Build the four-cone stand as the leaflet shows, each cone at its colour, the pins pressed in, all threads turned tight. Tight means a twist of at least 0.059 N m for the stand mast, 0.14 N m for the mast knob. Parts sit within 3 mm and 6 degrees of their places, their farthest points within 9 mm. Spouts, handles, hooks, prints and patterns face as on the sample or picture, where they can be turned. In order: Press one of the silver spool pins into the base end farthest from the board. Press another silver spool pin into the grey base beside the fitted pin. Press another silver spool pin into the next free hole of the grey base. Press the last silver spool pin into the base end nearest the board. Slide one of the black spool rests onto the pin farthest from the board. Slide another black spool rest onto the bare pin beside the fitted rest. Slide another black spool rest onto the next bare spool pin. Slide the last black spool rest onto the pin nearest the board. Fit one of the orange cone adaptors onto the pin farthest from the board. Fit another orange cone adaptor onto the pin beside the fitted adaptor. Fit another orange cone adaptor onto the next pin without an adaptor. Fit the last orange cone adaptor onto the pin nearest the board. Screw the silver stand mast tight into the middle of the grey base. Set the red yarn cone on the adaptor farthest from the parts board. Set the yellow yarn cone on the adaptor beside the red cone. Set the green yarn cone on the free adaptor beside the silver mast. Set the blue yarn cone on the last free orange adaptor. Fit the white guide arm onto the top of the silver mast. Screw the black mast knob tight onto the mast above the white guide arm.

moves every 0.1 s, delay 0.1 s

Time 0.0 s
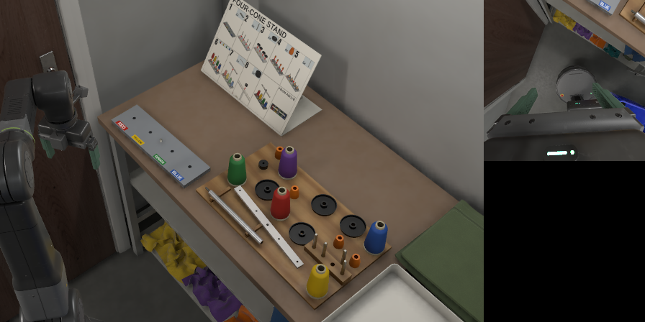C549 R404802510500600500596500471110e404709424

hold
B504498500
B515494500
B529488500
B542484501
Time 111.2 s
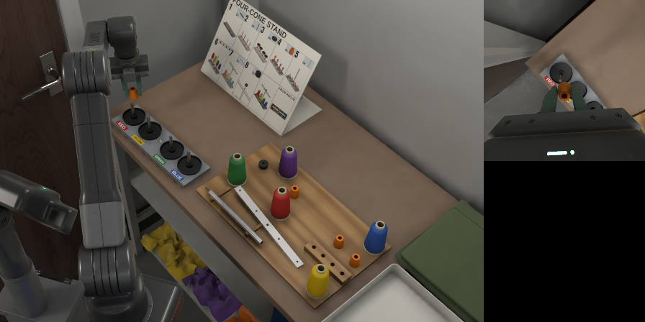C549 R425838605501600499599499514027e420742521

R499502499
hold
hold
hold
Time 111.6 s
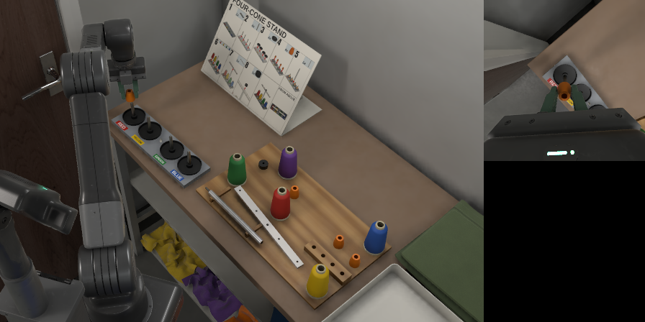C549 R424840605500600500599500514027e420742521

hold
R501499499
R502499499
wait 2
R501499498
hold
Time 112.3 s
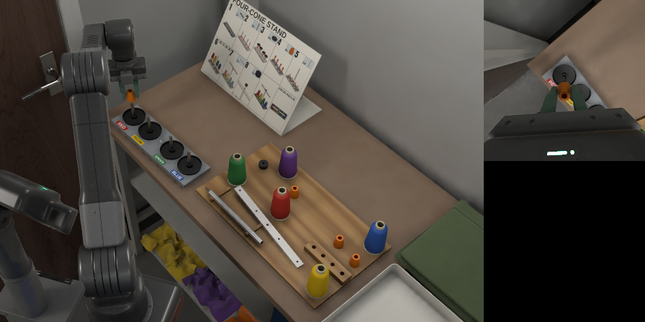C549 R424840605500600500599500514027e420742521

R501501499
R500505499
R500508499
R500509499
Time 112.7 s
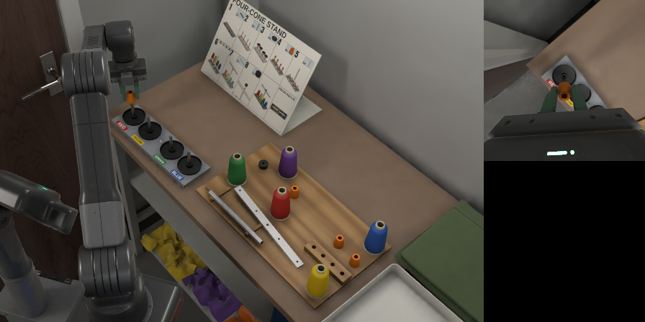C549 R424842605500600500599500514027e420743522

R501509499
R501509499
R500511499
R500515499
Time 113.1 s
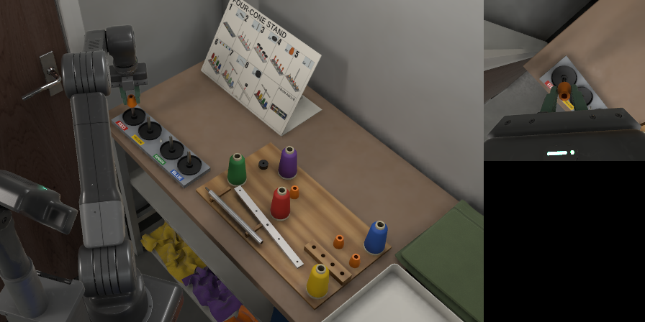C549 R424846605500600500599500514027e420744523

R500518499
R501520499
R501517499
R501513499
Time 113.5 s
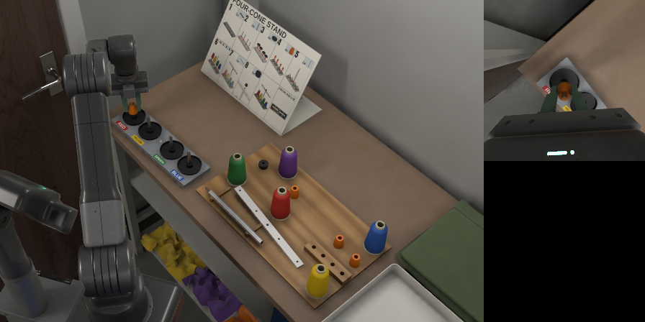C549 R424855605500600500599500514027e419748526

R500508499
hold
hold
R501500499501500500514
hold
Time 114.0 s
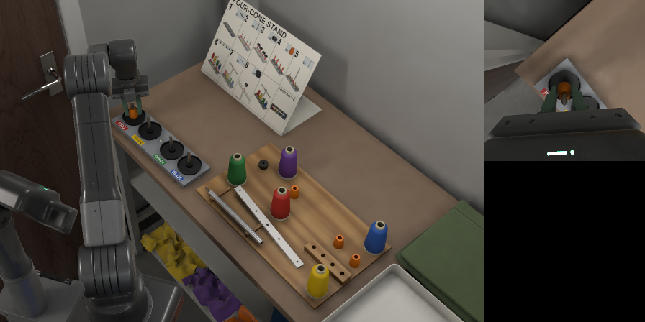C549 R424857605500600500599500514027e419748527

hold
hold
hold
hold
R500489499
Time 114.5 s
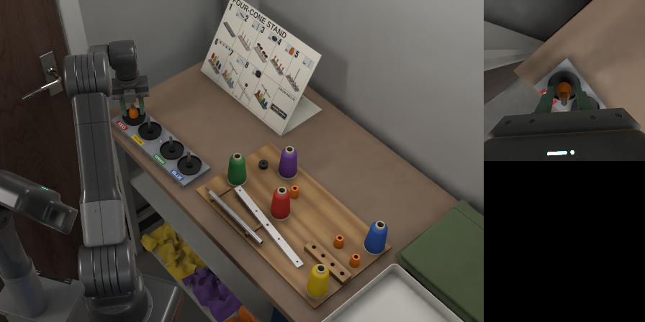C549 R425857605500600500599500514041e419748527

R501478498
R503464497500501500500
R508458495500503500500
R522464486500505500500
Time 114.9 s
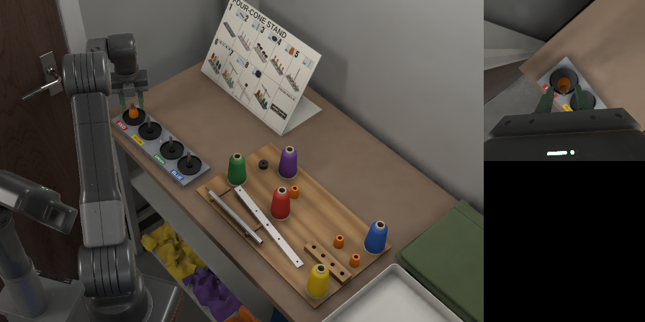C549 R425846605500600500599500513041e421742522

R537476476500507500500
R546486471500508501500
R548491470500508501500
R548495470500508500500
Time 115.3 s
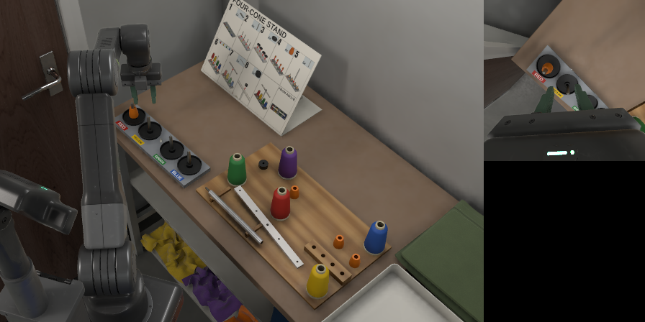C549 R441837595499600500600501503041e430734513

R547496470499508499500
R547497470499509499500
R547497470500509500500
R548497470500508500500
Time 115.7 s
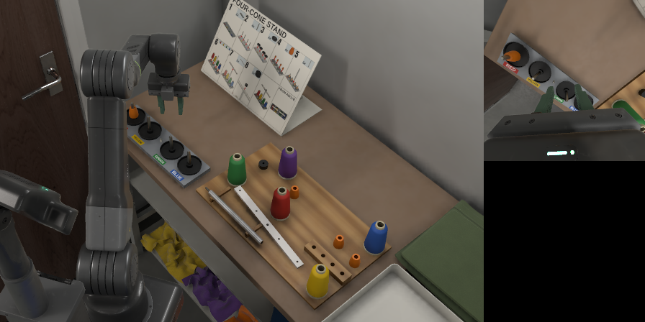C549 R461836583500600500600500490041e439728506

R548497470500508500500
R547497470500508499500
R547498470500508499500
R547497470500508500500
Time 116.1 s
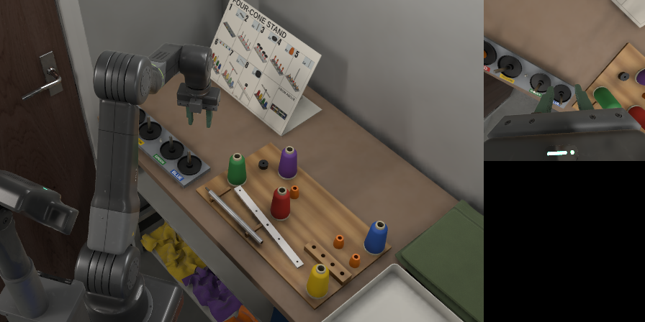C549 R482835570500600500598500478041e448726500

R547497470500508500500
R546498470499508499500
R546498470499509499500
R547498470500509500500
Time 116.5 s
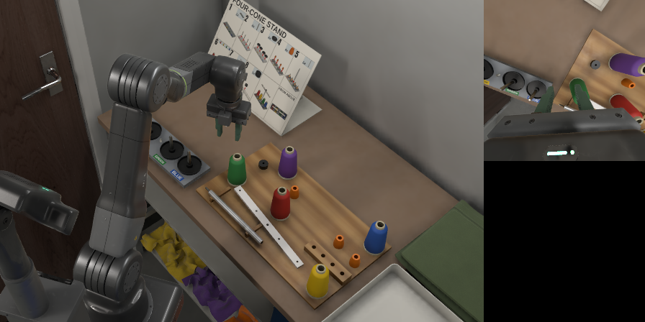C549 R503834557500600500594500466041e457725495

R547497470500508500500
R547499471500508499500
R546502471500508499500
R545507471500508500500
